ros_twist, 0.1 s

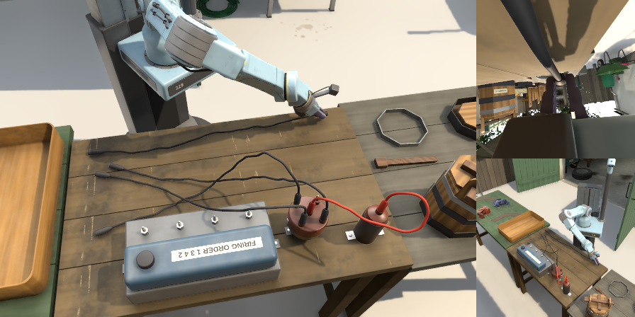R 588 212 36, 34 58 -74, -87 49 -2, 15. Base. Camera 1018 -512 923, -44 38 -82, 66 76 0

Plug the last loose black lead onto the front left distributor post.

twist: {linear: {x: 0.028, y: -0.027, z: 0.094}, angular: {x: -0.30, y: -0.05, z: 0.15}}
gripper: {position: 0.000}
cmd_vel: {linear: {x: 0.000, y: 0.000}, angular: {z: 0.00}}
